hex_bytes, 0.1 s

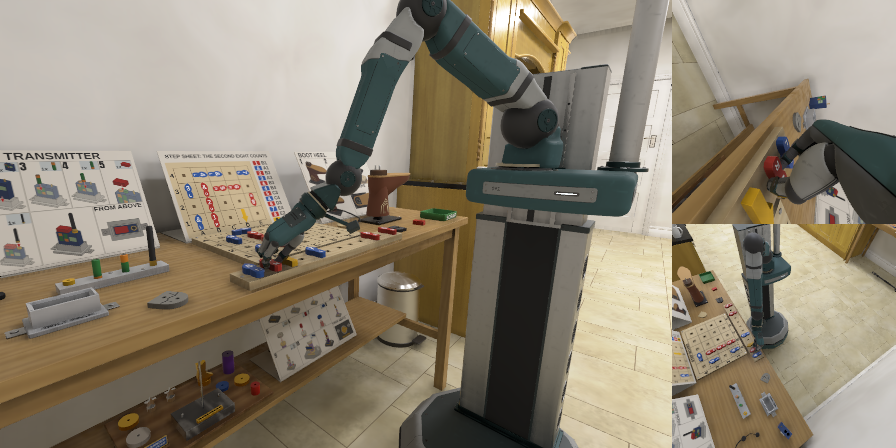R -136 234 695, -41 83 36, -67 -1 -74, 5, tips 15 31 124, 16 60 125, 7 44 71. Base. Camera 250, 0 21 98, 100 -1 0

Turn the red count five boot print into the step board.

7D38027BD800800800FFF800800800800800800800800800800800800
